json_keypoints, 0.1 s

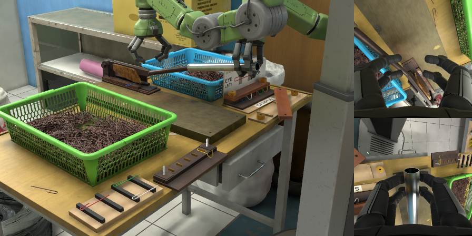R 206 135 184, -29 30 -91, -26 89 38, 0, tips 19 -9 145, 18 2 143, -18 5 144, -18 -6 145. L 509 308 168, -5 -1 -100, 21 98 -2, 42, tips 18 29 130, 18 -29 131, -18 -29 131, -18 29 131. Base. Camera -819 983 621, 79 -46 -41, -51 -86 -1
{"right": {"points": [240.4, 98.8, 293.1, 208.3, 126.4, 180.4, 203.2, 144.2, 188.0], "thumb": [18.5, -8.9, 145.3], "index": [18.4, 2.0, 143.0], "middle": [-18.4, 4.6, 143.5], "ring": [-18.4, -5.8, 144.6]}, "left": {"points": [514.2, 309.0, 287.6, 515.1, 338.5, 167.2, 501.9, 277.8, 168.2], "thumb": [18.4, 29.1, 130.5], "index": [18.4, -29.0, 130.9], "middle": [-18.4, -28.8, 130.7], "ring": [-18.4, 28.7, 130.7]}, "base": [0.0, 0.0, 0.000]}

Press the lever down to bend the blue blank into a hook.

{"right": {"points": [235.2, 100.4, 281.6, 206.7, 124.7, 167.1, 201.2, 142.6, 174.1], "thumb": [18.5, 2.1, 140.3], "index": [18.4, -9.0, 137.0], "middle": [-18.4, -9.4, 137.5], "ring": [-18.4, 10.2, 136.6]}, "left": {"points": [493.1, 272.0, 293.2, 478.8, 298.4, 173.0, 482.5, 236.6, 174.9], "thumb": [18.4, 28.6, 130.5], "index": [18.4, -29.1, 130.8], "ring": [-18.4, 28.8, 130.7]}, "base": [0.2, 0.0, 0.000]}
